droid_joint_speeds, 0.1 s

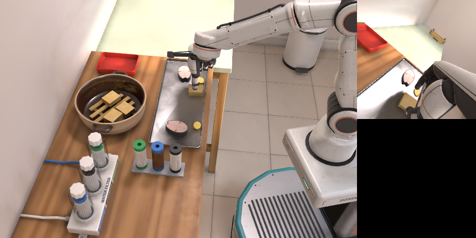R joints 27 8 113 -62 65 82, 472 -343 77, 1 0 -100, -19 -98 0, 34, tips 21 27 177, 22 105 178, 9 62 106, -14 57 94, -31 55 84. Torso joints 443. Base. Camera 749 704 1048, -14 -65 -74, -98 19 1

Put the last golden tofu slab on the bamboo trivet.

[0.00, 0.06, 0.09, -0.04, -0.13, 0.17, 0.75, 0.000, 0.000, 0.000, 0.000, 0.000, 0.000, 0.000, 0.000, 0.000, 0.000, 0.000, 0.000, 0.000, 0.000, 0.000, 0.001, 0.000, 0.000, 0.00]
